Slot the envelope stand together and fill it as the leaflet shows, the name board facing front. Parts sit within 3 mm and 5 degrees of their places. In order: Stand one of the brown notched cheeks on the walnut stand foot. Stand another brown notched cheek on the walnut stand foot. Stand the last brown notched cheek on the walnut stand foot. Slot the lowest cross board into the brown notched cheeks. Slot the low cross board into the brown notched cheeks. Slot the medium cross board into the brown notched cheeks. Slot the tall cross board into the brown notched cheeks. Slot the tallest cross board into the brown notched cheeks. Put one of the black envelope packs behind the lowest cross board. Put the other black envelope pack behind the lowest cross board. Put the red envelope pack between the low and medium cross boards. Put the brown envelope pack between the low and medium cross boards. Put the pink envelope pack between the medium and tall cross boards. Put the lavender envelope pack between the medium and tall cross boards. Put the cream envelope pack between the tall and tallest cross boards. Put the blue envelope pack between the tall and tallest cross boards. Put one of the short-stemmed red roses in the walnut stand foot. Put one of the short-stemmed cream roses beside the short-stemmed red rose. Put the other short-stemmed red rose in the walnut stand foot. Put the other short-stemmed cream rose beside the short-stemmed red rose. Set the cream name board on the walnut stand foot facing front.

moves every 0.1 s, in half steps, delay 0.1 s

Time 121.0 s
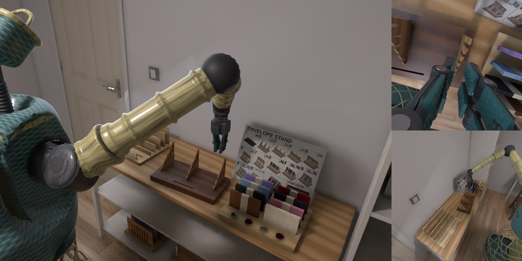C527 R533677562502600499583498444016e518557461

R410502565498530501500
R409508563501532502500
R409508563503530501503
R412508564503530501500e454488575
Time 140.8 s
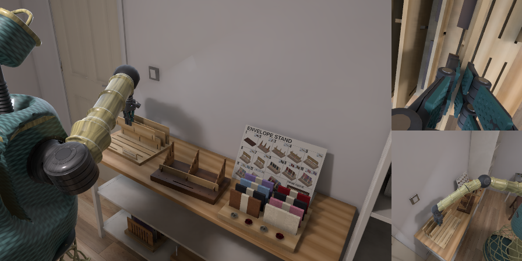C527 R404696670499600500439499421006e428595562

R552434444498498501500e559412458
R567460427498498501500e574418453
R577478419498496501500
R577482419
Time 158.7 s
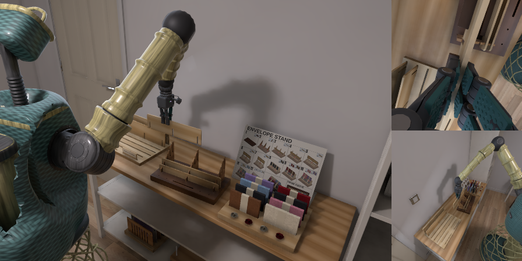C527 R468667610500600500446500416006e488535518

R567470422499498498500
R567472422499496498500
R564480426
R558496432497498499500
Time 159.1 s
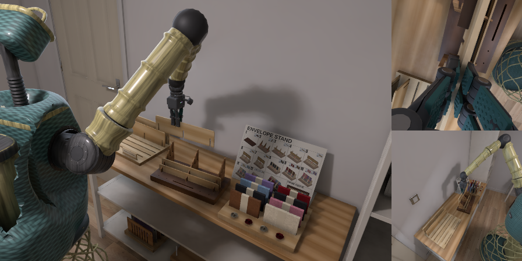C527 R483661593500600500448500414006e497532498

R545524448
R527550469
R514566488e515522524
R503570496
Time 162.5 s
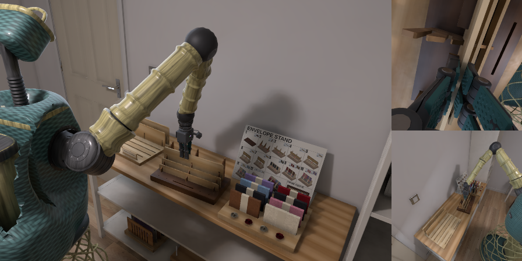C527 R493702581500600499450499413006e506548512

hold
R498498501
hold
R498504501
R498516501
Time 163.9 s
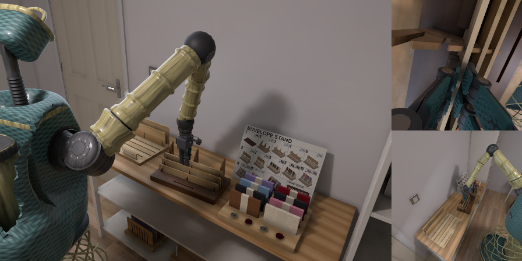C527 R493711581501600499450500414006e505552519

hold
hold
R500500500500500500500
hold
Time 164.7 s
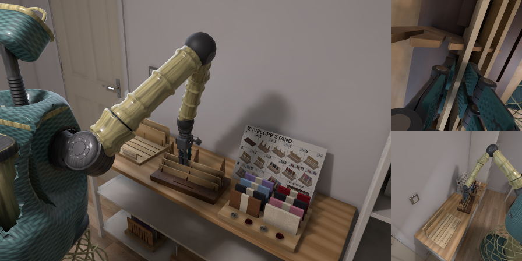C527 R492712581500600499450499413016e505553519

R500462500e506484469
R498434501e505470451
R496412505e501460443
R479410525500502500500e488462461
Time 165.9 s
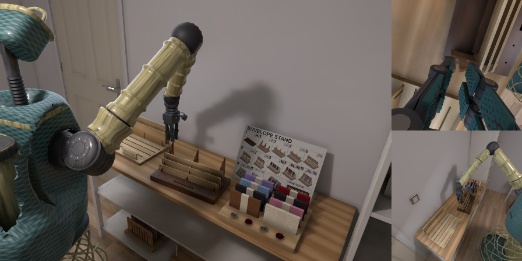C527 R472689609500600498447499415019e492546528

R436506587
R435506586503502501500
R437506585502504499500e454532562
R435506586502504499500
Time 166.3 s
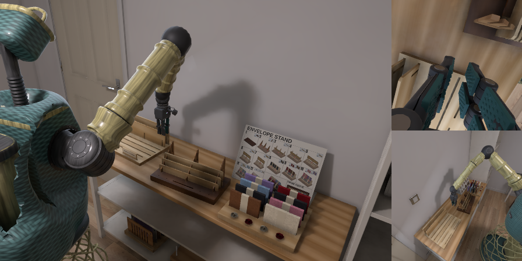C527 R459690628500600498446499416019e481552543

R435506586503502501503
R437506585503504501500
R437506585
R435506586
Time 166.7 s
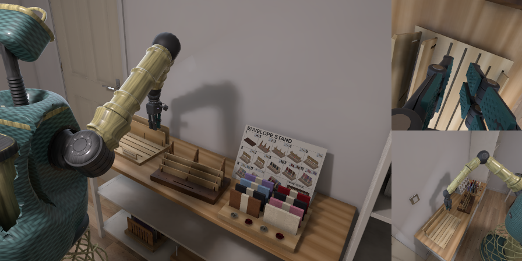C527 R445692646500600499443499418022e470560556

R435506586500502500500
R435506586503504501500
R435506586503504501500e445558549
R437504585e442564548
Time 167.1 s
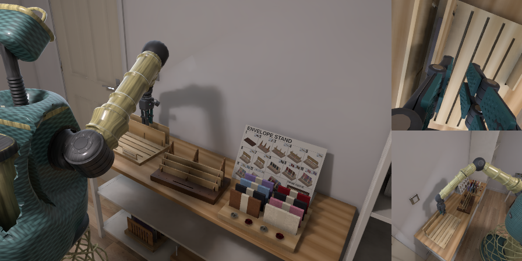C527 R431693665500600499442499419022e458570568

R439506584502502499500e438566545
R446514573502504499500
R456522558
R477526533
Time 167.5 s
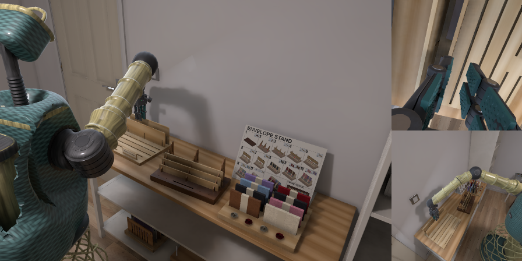C527 R419694682500600498440498420022e445585578

R493524513
R501514502
hold
hold
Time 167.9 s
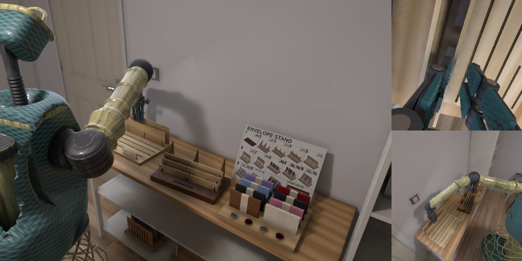C527 R415699687500600499439499421022e440592581

hold
hold
hold
R502498499
hold
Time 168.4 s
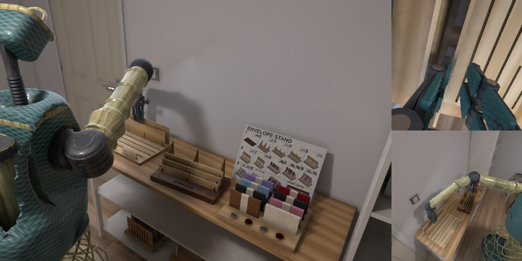C527 R415699687500600499439499421022e440592581

hold
R500500500
hold
R500500500
R500506500
R501520502
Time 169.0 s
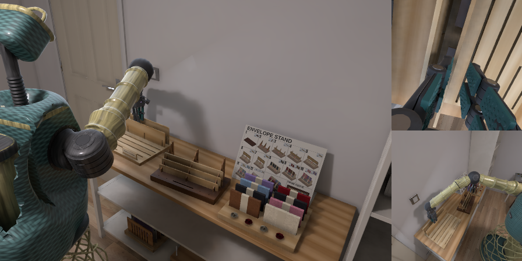C527 R416699687500600499439499421022e441592581

R501536502
R500548500
R500546500
R500532500
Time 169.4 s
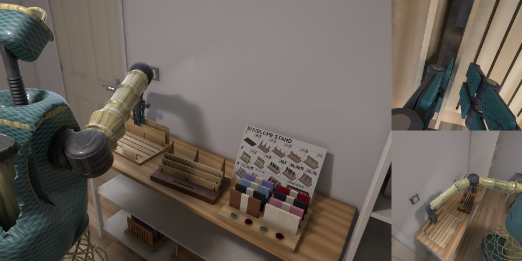C527 R416707687500600499439499421022e440596582

R499518498
hold
hold
R500500500501500502478
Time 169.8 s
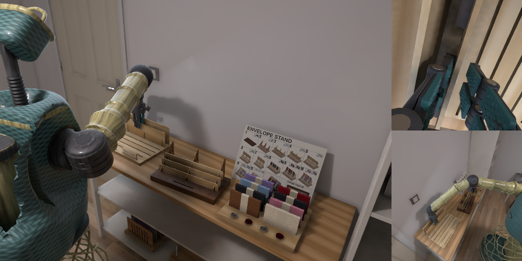C527 R416711687500600499439499421022e440599583

R500500500
hold
hold
R498496501
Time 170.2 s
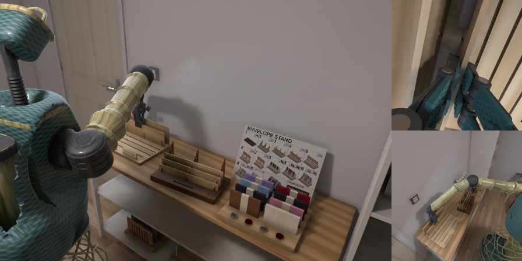C527 R416711687499600499439499421006e440599583

R500488500
R500478500
R499464498
R499456498499500498500
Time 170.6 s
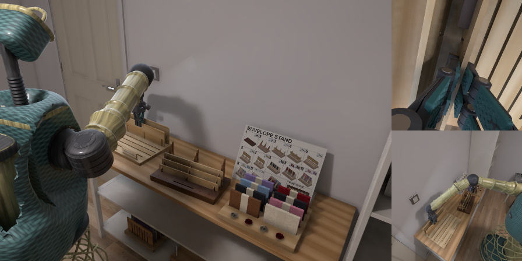C527 R416708687499600500439499421006e440598583

R500458500
R500468500
hold
R500496500
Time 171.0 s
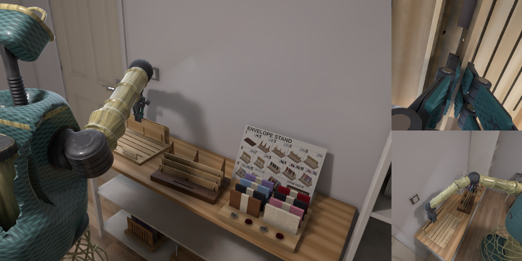C527 R416700687500600499439499421006e440593581

R500498500
hold
hold
hold
R509492488
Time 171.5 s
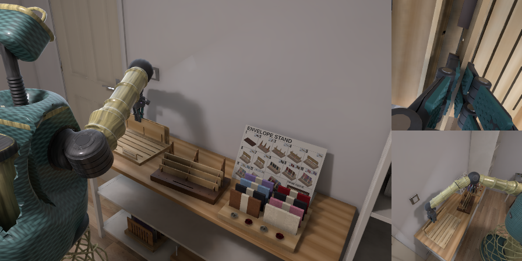C527 R416700687499600499439499421006e440592581

R521486472
R541472450500498500500e552444469
R554466432e566430457
R562460423500498500500
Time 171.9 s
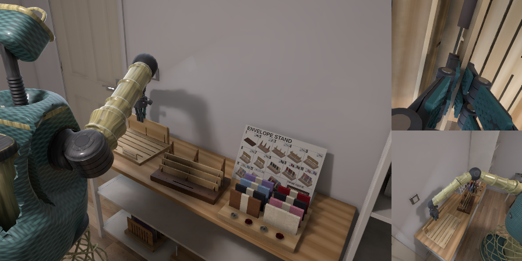C527 R422697679500600500440500420006e446585578

R563460420497496499500
R563458420
R563460420497496499500
R565460419
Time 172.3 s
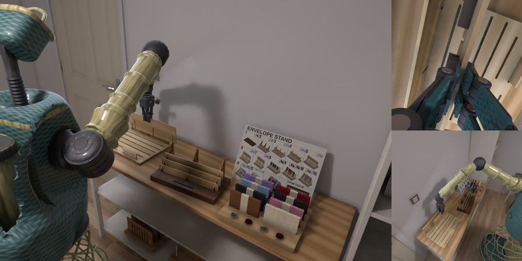C527 R435689662500600500441500419006e460569566

R565460419497498499500e562444434
R565460419497498499500
R565462419497496499500
R563460420
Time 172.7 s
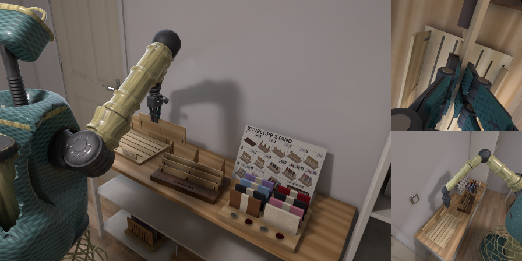C527 R449681645500600500443500418006e473556552

R563458420497496499500
R565460419
R566460421499498498500
R564460422499498498500e550468416
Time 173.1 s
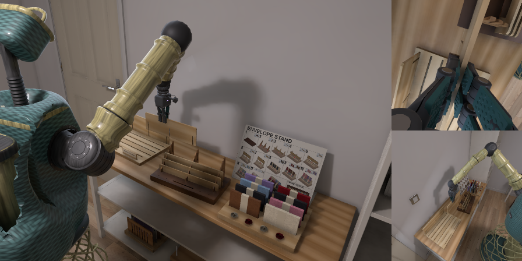C527 R463673627499600500445500416006e483546535

R563460420497496499500
R565462419
R565460419497498499500
R565460419497496499500
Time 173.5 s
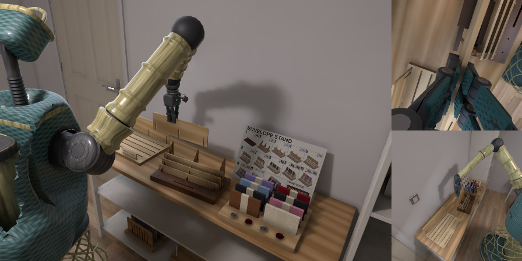C527 R476665610499600500447500415006e494539516

R563460420
R564468422499498498500e538492406
R562480425498498496500
R546512443497498499500
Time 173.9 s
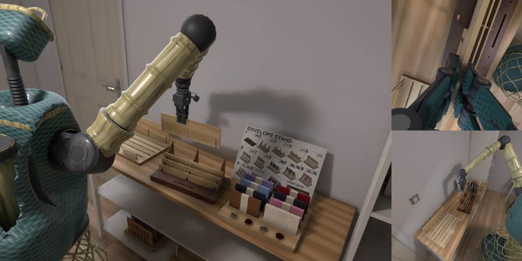C527 R490658593499600500449500414006e503536495

R530540463497498499500
R515562482
R506562494
R499548498e508516523
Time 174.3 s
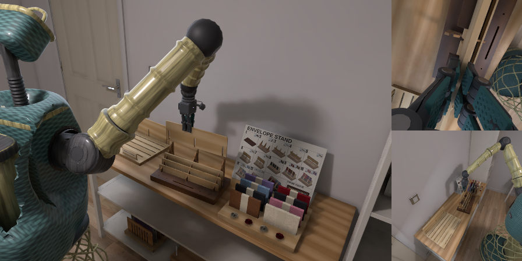C527 R496667586499600499450499414006e507538490

R497530499
R499512498
hold
R498498501
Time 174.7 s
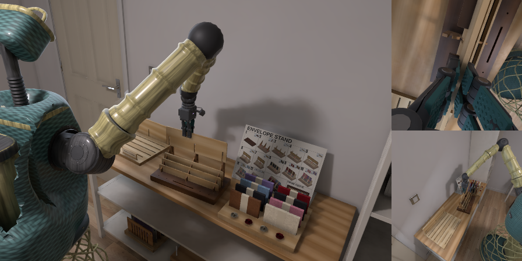C527 R496673586500600499450499414006e508541494

hold
hold
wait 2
R496498500
hold
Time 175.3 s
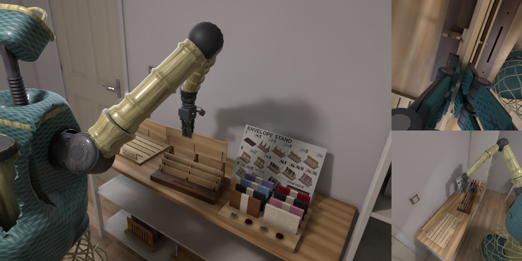C527 R496673586500600499450499414006e508541494

hold
hold
R500508500
R500520500
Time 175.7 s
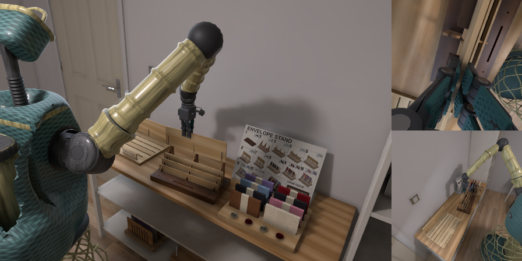C527 R495673586500600499450499414006e508541494

R498524501
R498522501
R500522500
R500528500
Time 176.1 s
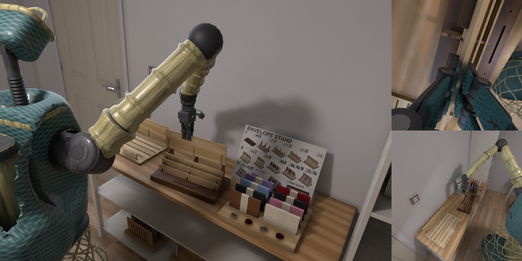C527 R495678586500600499450499414006e508542497

R500532500
R497536499
R497538499
R499536498
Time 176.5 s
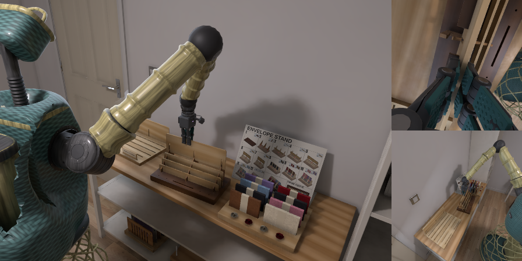C527 R495685586500600499450499414006e509545501

R500530500e508518514
R498522501e508514510
R498510501e502506508
R497502499e499500503
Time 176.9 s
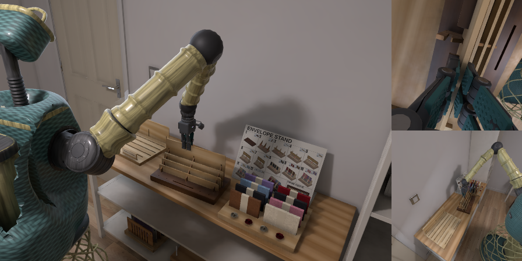C527 R495692586500600499449499414006e510548505

Re498500501
hold
R500500500
R500514500
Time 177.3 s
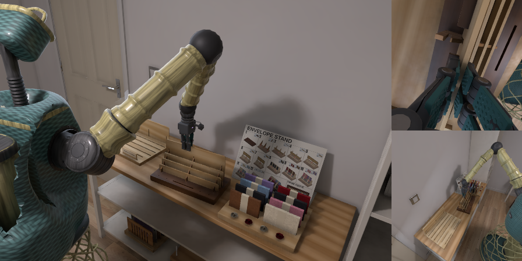C527 R495693586500600499449499414006e510548505

R500530500
R498542501
R497548499
R497542499
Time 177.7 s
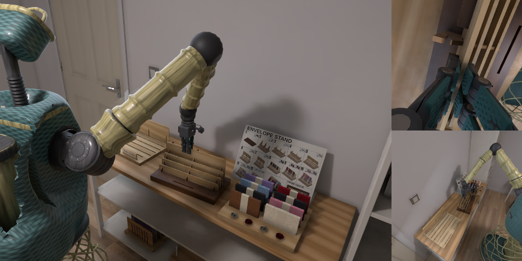C527 R495699586500600499450499414006e510551509

R497528499
R497512499
R496504500
hold
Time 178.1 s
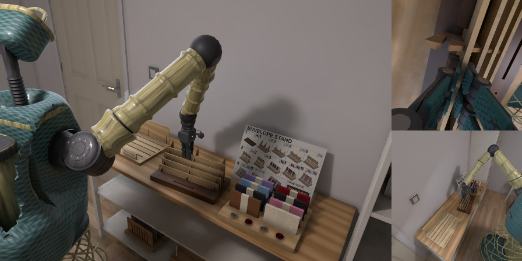C527 R496705586500600499450499414006e510554513

hold
R496504500500500500510
hold
hold
